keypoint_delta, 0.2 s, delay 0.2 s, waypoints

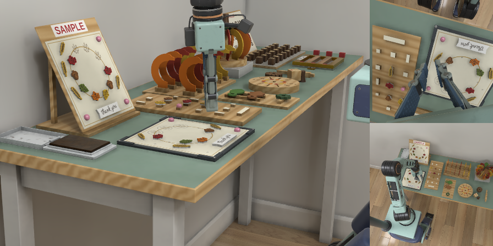R 64 334 1320, 7 99 8, 6 8 -100, 21. Base. Camera 401, 0 28 96, 100 -2 0

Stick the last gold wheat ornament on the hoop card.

R502492542502501494490499494 B499500500
